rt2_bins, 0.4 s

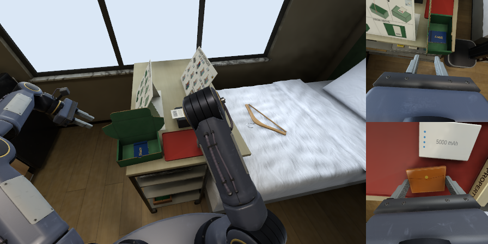R 510 -253 21, -1 0 -100, 14 -99 0, 94. L 601 301 220, 2 -61 -79, -100 -3 0, 40. Base. Head -12 47. Camera 52 -16 728, 67 -14 -73, -21 -98 0

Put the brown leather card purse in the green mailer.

0 128 128 167 127 126 128 47 128 128 128 128 128 128 162 128 128 128 128 128
